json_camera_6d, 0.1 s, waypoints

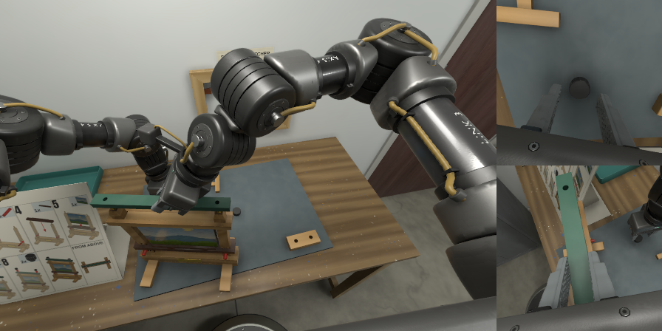R -171 68 421, -65 49 58, 3 -75 67, 23. L -276 107 753, 0 66 75, -3 75 -66, 45. Base. Camera 697, 0 -66 -75
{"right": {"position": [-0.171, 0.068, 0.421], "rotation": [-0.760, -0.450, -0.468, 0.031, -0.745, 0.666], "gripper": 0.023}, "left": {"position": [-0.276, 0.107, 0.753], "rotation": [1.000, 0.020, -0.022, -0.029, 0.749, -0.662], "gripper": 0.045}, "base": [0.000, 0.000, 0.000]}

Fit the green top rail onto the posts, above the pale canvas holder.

{"right": {"position": [-0.172, 0.074, 0.426], "rotation": [-0.760, -0.450, -0.469, 0.031, -0.746, 0.665], "gripper": 0.017}, "left": {"position": [-0.276, 0.106, 0.752], "rotation": [0.999, 0.010, -0.033, -0.029, 0.745, -0.666], "gripper": 0.045}, "base": [0.000, 0.000, 0.000]}
